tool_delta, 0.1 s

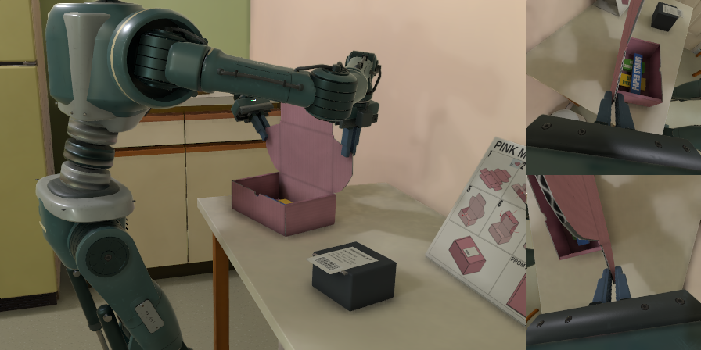R 209 339 1381, -6 98 17, 83 -4 56, 8. L 15 362 1655, 45 69 -56, -81 4 -59, 8. Base. Camera 1320, 0 28 96, 100 -1 0

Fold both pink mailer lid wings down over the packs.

R500501510500500500492 L500500511500500500492 B500500500
